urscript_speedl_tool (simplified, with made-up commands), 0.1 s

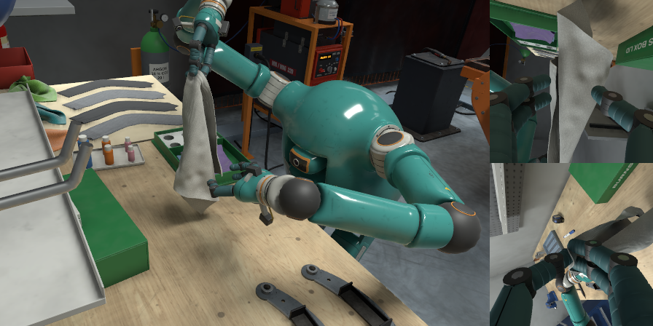R -86 277 833, -16 64 -75, 13 77 63, 0, tips 0 -4 144, 12 5 146, -12 6 146. L -7 481 747, -56 35 75, -77 11 -62, 45, tips 0 32 146, 12 -31 147, -12 -31 147. Base. Camera 654, 4 51 86, 100 -7 0

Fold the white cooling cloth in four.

right: speedl(in_tool([0.029, -0.008, 0.014, -0.02, -0.18, -0.18]), a=5)
right: rq_move(255)
right: set_thumb([0.000, 0.000, 0.000])
right: set_index([0.000, 0.000, 0.000])
right: set_middle([0.000, 0.000, 0.000])
left: speedl(in_tool([-0.005, -0.018, 0.003, 0.08, -0.03, -0.14]), a=5)
left: rq_move(167)
left: set_thumb([0.000, 0.000, 0.000])
left: set_index([0.000, 0.000, 0.000])
left: set_middle([0.000, 0.000, 0.000])
set_base([0.000, 0.000, 0.00])
